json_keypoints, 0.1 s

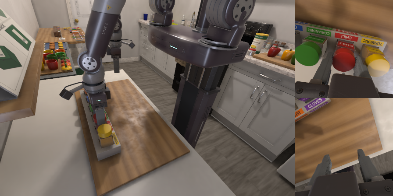R 297 -218 162, 0 0 -100, -26 -96 0, 59. L 469 92 116, 0 0 -100, 0 100 0, 46. Base. Camera 525 525 495, -43 -71 -57, -88 47 7
{"right": {"points": [297.4, -217.7, 282.0, 307.6, -179.5, 162.0, 286.8, -255.7, 162.0]}, "left": {"points": [468.5, 92.3, 236.5, 468.6, 125.3, 116.5, 468.9, 59.1, 116.5]}, "base": [0.0, 0.0, 0.000]}

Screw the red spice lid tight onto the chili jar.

{"right": {"points": [297.1, -217.2, 282.2, 307.3, -179.2, 162.1, 286.5, -255.3, 162.2]}, "left": {"points": [466.8, 92.6, 235.6, 467.1, 132.2, 115.7, 466.8, 53.1, 115.6]}, "base": [0.1, -0.1, 0.000]}
